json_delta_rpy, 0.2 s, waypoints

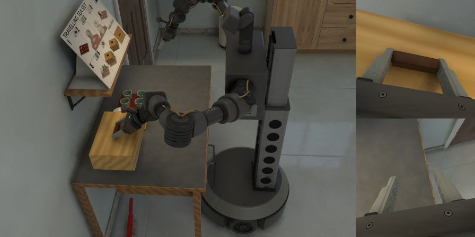R 516 -420 926, 53 0 -85, 0 -100 0, 57. L 609 328 951, 82 0 -58, 1 -100 0, 70. Base. Camera 147 1449 2083, 12 -72 -68, -99 -10 -6

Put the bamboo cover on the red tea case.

{"right": {"position": {"x": -0.2, "y": -0.1, "z": 0.1}}, "left": {"position": {"x": 0.5, "y": -14.1, "z": 18.4}, "rotation": {"roll": 0.0, "pitch": -0.3, "yaw": 0.0}, "grip": 0.54}, "base": {"forward": 0.1, "left": 0.0, "turn_left": 0.0}}
